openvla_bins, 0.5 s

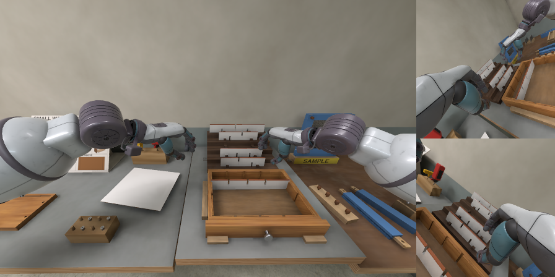R 252 61 590, -14 68 72, -33 -71 62, 56, tips 22 20 153, 30 96 155, 6 96 155. L -90 57 500, 25 70 67, -62 64 -45, 20, tips 22 -53 152, 30 -96 155, 6 -90 155. Camera 449, 0 -90 -44

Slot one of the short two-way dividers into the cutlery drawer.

77 135 158 128 153 141 121 128 128 128 128 128 128 128 128 128 128 128 128 128 128 128 41 128 128 128 128 128 128 128 128 128
